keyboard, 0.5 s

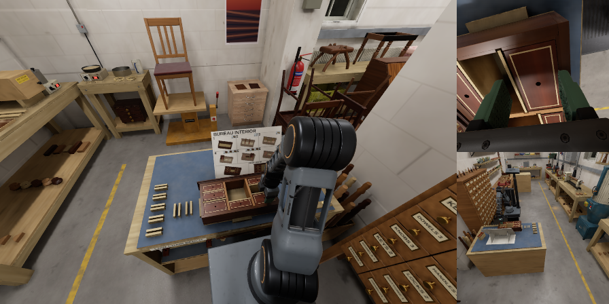R 185 669 387, 0 100 1, 14 1 -99, 61. Base. Head -11 44. Camera 1562, 0 70 71, 100 0 0

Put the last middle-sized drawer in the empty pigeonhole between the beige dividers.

> d67 r19 w76 i5 e28 j1 z4
